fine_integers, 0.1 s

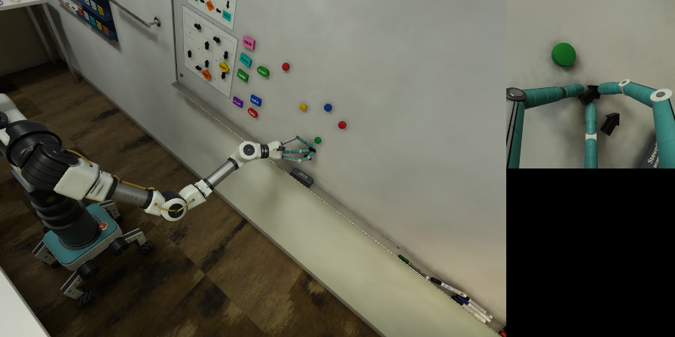R 837 -684 1030, 79 -62 -2, -31 -36 -88, 22, tips 0 -16 199, 15 9 199, -15 9 199. Base. Camera 22 -830 1819, 55 26 -79, 63 -76 19
83713,-68376,102973,-13271,15739,-19739,2166,0,-1647,19880,1523,873,19925,-1491,948,19913,0,0,0

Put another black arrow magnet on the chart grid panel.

83968,-68421,102881,-13301,15741,-19707,2144,0,-1624,19970,1339,778,19930,-1364,793,19919,2,-24,3
